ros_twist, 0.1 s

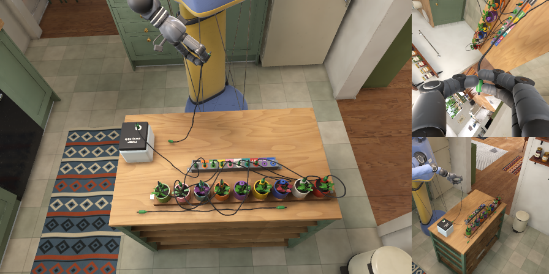R 608 -414 1415, 59 44 -68, -77 5 -64, 1, tips 0 -14 160, 15 5 159, -15 13 160. Base. Camera 1198 -736 2071, -45 23 -87, 52 85 -4

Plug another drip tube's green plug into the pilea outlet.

twist: {linear: {x: 0.171, y: 0.215, z: -0.084}, angular: {x: 0.39, y: -0.53, z: 0.29}}
gripper: {position: 0.000}
thumb: {thumb_x: 0.000, thumb_y: 0.000, thumb_z: 0.000}
index: {index_x: 0.000, index_y: 0.000, index_z: 0.000}
middle: {middle_x: 0.000, middle_y: 0.000, middle_z: 0.000}
cmd_vel: {linear: {x: 0.000, y: 0.000}, angular: {z: 0.00}}
